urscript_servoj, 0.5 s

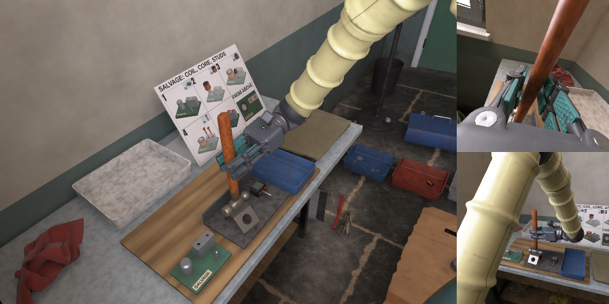R joints 142 -8 6 109 -101 85 33, 643 102 219, -28 93 -23, 96 28 -1, 29. Torso joints 525. Camera 100 297 718, 74 -26 -62, -39 -92 -8
servoj([2.4796, -0.1397, 0.1059, 1.8946, -1.7690, 1.4768, 0.5748])
rq_move(190)
set_torso([0.525])

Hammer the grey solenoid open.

servoj([2.3351, -0.1586, 0.0944, 1.8549, -1.8117, 1.4442, 0.4647])
